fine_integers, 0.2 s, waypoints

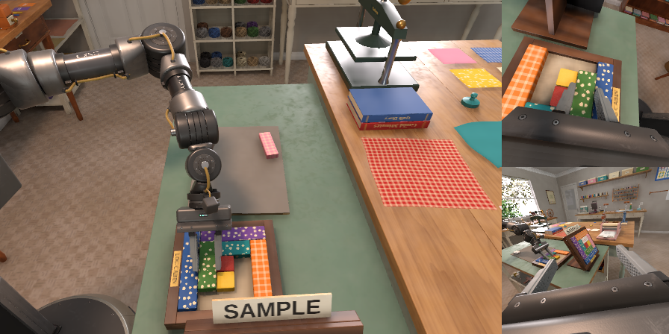R 429 -382 293, 76 65 -7, 65 -75 12, 110. L 555 115 59, 16 -67 -72, -97 -24 0, 36. Base. Camera 708 -221 681, -13 71 -69, 98 17 0
42883,-38198,29308,-18711,-8298,-18272,11000,55527,11528,5890,20104,-15751,8010,3614,0,0,0

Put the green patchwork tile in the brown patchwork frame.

42851,-38186,29248,-18713,-8298,-18270,11000,55506,11603,5668,20106,-15743,8020,0,15,0,-3
